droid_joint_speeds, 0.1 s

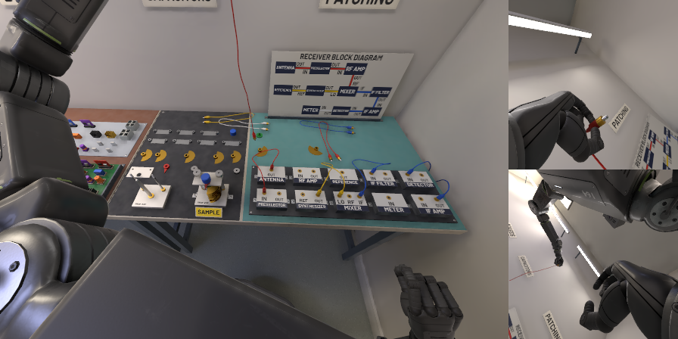R joints -50 11 16 135 157 -60 -154, 279 -187 1086, 91 42 8, -24 35 91, 12, tips 14 22 90, 14 57 91, 5 36 63, -8 34 55, -18 33 50. L joints 102 63 -70 84 113 -36 -18, 625 279 1403, 63 -44 -64, -53 37 -76, 1, tips 14 -29 90, 16 -47 91, 5 -38 53, -8 -36 47, -18 -35 43. Torso joints 788. Base. Head 22 53. Camera 122 28 1449, 55 23 -80, 38 -92 0

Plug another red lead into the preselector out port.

[0.01, 0.00, 0.00, -0.01, 0.00, 0.00, 0.00, 0.85, 0.000, 0.000, 0.000, 0.000, 0.000, 0.000, 0.000, 0.000, 0.000, 0.000, 0.000, 0.000, 0.000, 0.000, 0.000, 0.00, -0.01, 0.00, -0.01, 0.00, 0.00, 0.00, 1.00, 0.000, 0.000, 0.000, 0.000, 0.000, 0.000, 0.000, 0.000, 0.000, 0.000, 0.000, 0.000, 0.000, 0.000, 0.000, 0.000, 0.000, 0.000, 0.00, 0.00, 0.00]
